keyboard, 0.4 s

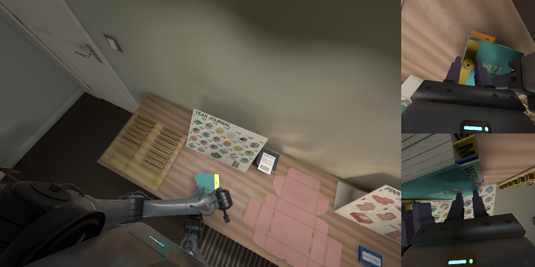R -1 903 19, 16 56 81, -98 0 19, 23. L 94 898 -24, 0 100 0, -100 0 -9, 33. Base. Head 29 68. Camera 982, 0 93 37, 100 0 0

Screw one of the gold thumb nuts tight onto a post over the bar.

L> d1 s1 x5
